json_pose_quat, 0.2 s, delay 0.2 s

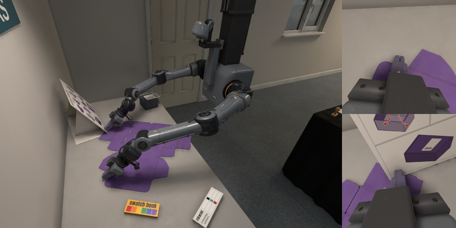R 790 -41 27, 74 7 -67, 9 -100 0, 0. L 808 336 19, 66 -16 -73, -24 -97 0, 0. Base. Camera 696 978 760, -27 -79 -55, -95 31 2
{"right": {"position": [0.790, -0.041, 0.027], "rotation": [0.019, -0.913, -0.043, -0.405], "gripper": 0.000}, "left": {"position": [0.808, 0.336, 0.019], "rotation": [0.042, 0.924, -0.112, 0.364], "gripper": 0.000}, "base": [0.000, 0.000, 0.000]}

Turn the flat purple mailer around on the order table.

{"right": {"position": [0.793, -0.040, 0.025], "rotation": [0.019, -0.913, -0.042, -0.406]}, "left": {"position": [0.791, 0.338, 0.014], "rotation": [0.038, 0.929, -0.102, 0.355], "gripper": 0.005}}
